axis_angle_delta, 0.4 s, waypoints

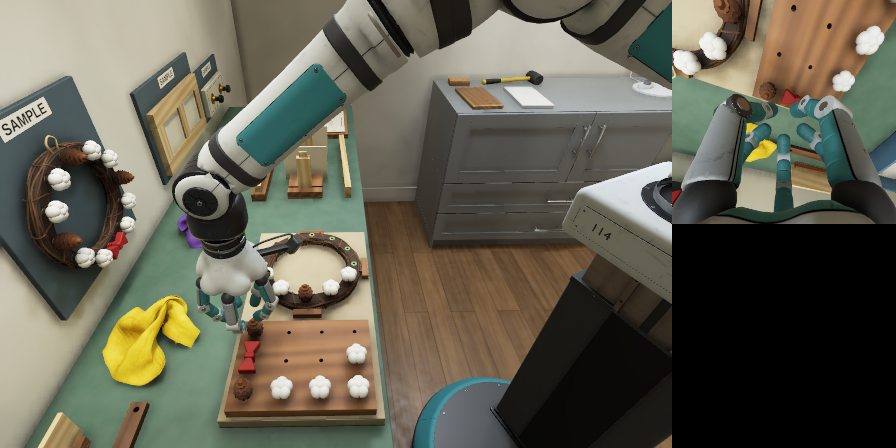R 653 -259 159, 0 -1 -100, 83 55 0, 34, tips 0 -25 146, 24 -8 146, 15 20 146, -15 20 146, -24 -8 146. Base. Camera 657 154 649, -31 -72 -62, -92 40 -1

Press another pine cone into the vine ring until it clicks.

position: 3.5 8.2 -1.3; rotation: 0.22 -0.04 -0.97 0.9; gripper: 3.7; thumb: 0.0 -0.1 0.0; index: 0.1 -0.1 0.0; middle: 0.1 0.1 0.0; ring: -0.1 0.1 0.1; little: -0.1 -0.1 0.0
base: 0.0 0.0 0.0
